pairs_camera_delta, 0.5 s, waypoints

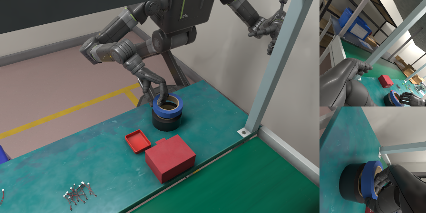R -14 -12 918, 7 99 12, 99 -8 9, 12, tips 16 31 124, 22 58 126, 5 59 125, -12 57 121, -27 56 110. L 402 -263 983, -91 37 -18, -38 -61 70, 96, tips 15 12 123, 21 -106 124, 4 -106 125, -13 -107 122, -28 -104 102. Camera 705, 1 -73 -68

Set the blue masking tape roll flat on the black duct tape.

R: position x=-4 y=+18 z=+9 rotation rx=+0.0 ry=+0.3 rz=+0.3 grip=-12 thumb thumb_x=+2 thumb_y=+30 thumb_z=-13 index index_x=-2 index_y=-16 index_z=-7 middle middle_x=+0 middle_y=-10 middle_z=-5 ring ring_x=+0 ring_y=-3 ring_z=+0 little little_x=+0 little_y=+0 little_z=+0 | L: position x=+0 y=+0 z=+0 rotation rx=-0.1 ry=+0.0 rz=+0.0
